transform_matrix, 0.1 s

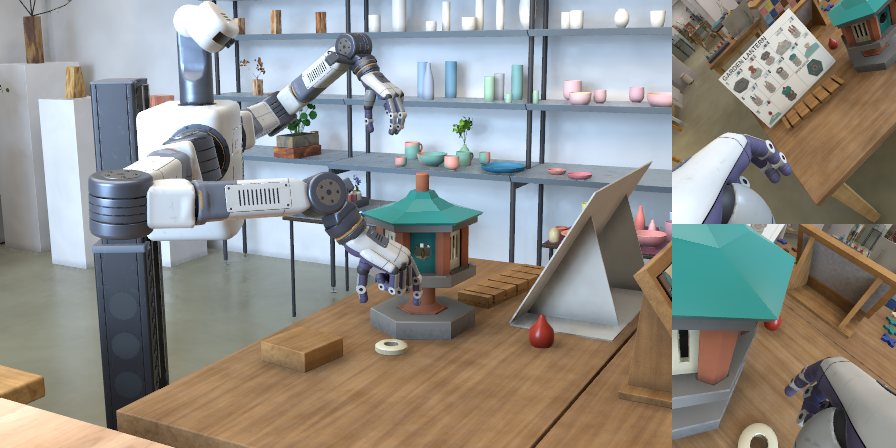R 434 -408 98, 5 22 -97, 98 -22 0, 52, tips 15 1 124, 15 93 125, 6 43 74, -10 40 66, -21 39 60. L 447 310 312, 0 0 -100, -73 68 0, 58, tips 16 -10 124, 24 -83 126, 6 -83 125, -10 -41 66, -21 -39 60. Base. Camera 371 -1917 547, -2 98 -21, 100 1 -2
right matrix: 0.214 0.976 0.049 0.434 0.949 -0.220 0.225 -0.408 0.230 -0.002 -0.973 0.098; gripper: 0.052; thumb: 0.015 0.001 0.124; index: 0.015 0.093 0.125; middle: 0.006 0.043 0.074; ring: -0.010 0.040 0.066; little: -0.021 0.039 0.060
left matrix: -0.679 -0.734 0.001 0.447 -0.734 0.679 -0.004 0.310 0.002 -0.003 -1.000 0.312; gripper: 0.058; thumb: 0.016 -0.010 0.124; index: 0.024 -0.083 0.126; middle: 0.006 -0.083 0.125; ring: -0.010 -0.041 0.066; little: -0.021 -0.039 0.060
base: 0.000 0.000 0.000

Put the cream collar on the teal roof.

right matrix: 0.197 0.979 0.055 0.434 0.947 -0.205 0.246 -0.409 0.252 0.004 -0.968 0.058; thumb: 0.015 0.000 0.124; middle: 0.006 0.043 0.075; ring: -0.010 0.041 0.066
left matrix: -0.679 -0.734 0.000 0.447 -0.734 0.679 -0.004 0.310 0.003 -0.003 -1.000 0.313; index: 0.024 -0.083 0.125; middle: 0.006 -0.084 0.126; ring: -0.010 -0.040 0.066
